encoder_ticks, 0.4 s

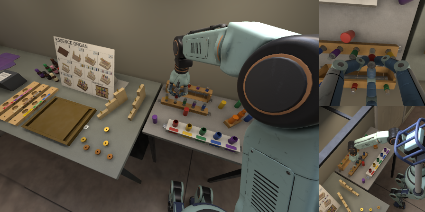R joints -22 23 84 -4 63 -30, 487 200 120, 0 0 -100, 59 81 0, 12, tips 0 -14 146, 11 7 146, -13 6 146. Torso joints 203. Base. Camera 50 222 592, 58 10 -81, 16 -99 0
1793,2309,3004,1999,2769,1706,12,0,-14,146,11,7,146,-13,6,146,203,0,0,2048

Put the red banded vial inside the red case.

1751,2153,3190,1990,2744,1754,0,0,-4,141,-2,-2,138,1,-1,138,203,0,0,2048
